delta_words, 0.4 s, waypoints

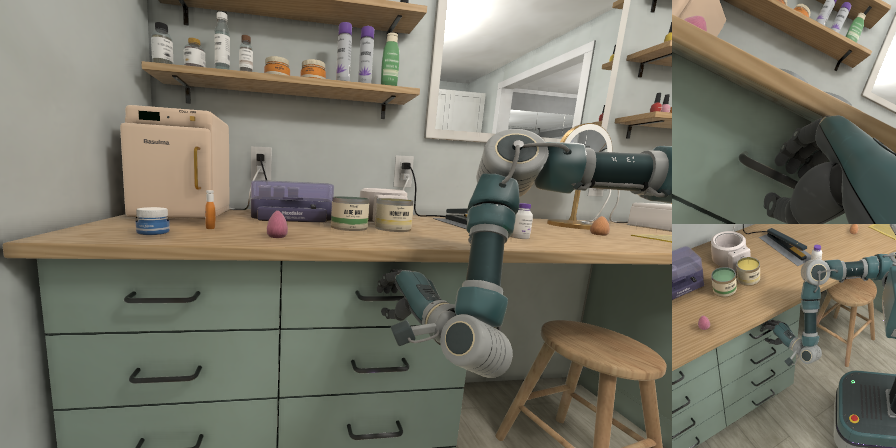R 114 246 587, -36 56 74, -8 -81 58, 30, tips 15 25 124, 21 70 125, 4 69 125, -12 70 122, -27 72 109. Camera 915, 1 16 99, 100 -5 0

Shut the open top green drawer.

R right 8 up 18 near 57 tipnear 6 tipright 1 open 35t500480500i500519500m500520500r500520500l500519499
